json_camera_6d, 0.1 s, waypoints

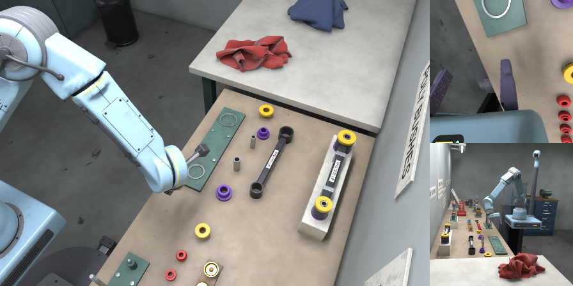R -91 98 852, 5 24 97, 82 55 -18, 72. Camera 843, -4 -59 -80
{"arm": {"position": [-0.091, 0.098, 0.852], "rotation": [0.571, -0.804, 0.165, 0.820, 0.546, -0.175], "gripper": 0.072}}

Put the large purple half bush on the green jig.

{"arm": {"position": [-0.073, 0.111, 0.872], "rotation": [0.695, -0.714, 0.086, 0.705, 0.652, -0.281], "gripper": 0.072}}
